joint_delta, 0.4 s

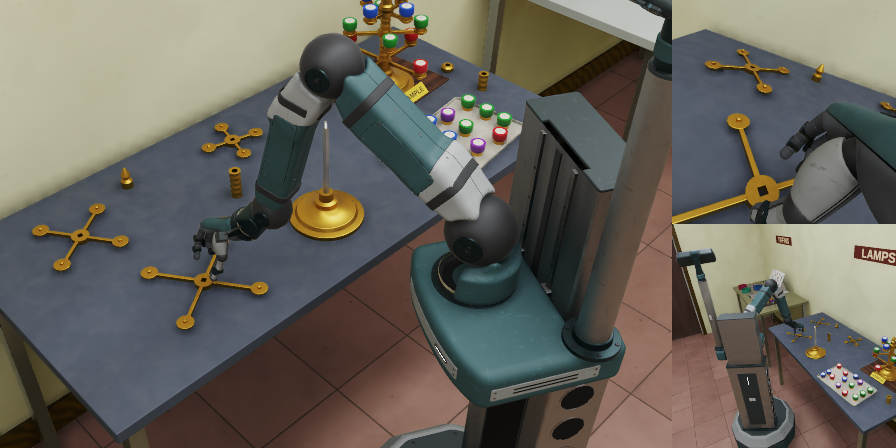R joints 45 45 120 -29 34, 464 -360 52, 38 10 -92, 31 -95 2, 35, tips 15 12 124, 15 81 125, 6 43 74. Torso joints 630. Base. Camera 551 899 1240, -21 -72 -66, -96 27 0

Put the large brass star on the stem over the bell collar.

R498522489490502499t500500500i500500500m500500500 B500500500
